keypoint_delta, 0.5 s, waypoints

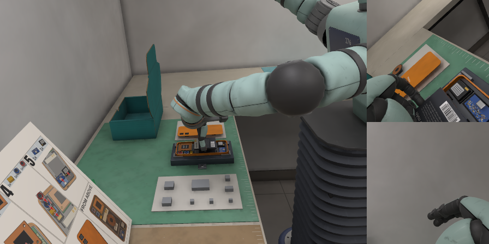R 82 31 891, -43 52 -74, -90 -17 40, 81, tips 13 -10 103, 18 89 104, 3 90 105. L 28 442 774, 11 99 0, -3 0 -100, 30, tips 13 -11 91, 13 -69 92, 5 -38 53. Camera 480, -3 42 90, 100 8 0

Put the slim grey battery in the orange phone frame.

R500500500500500501500500501 L498506500500500515500500485t500496499i501505499m500500500
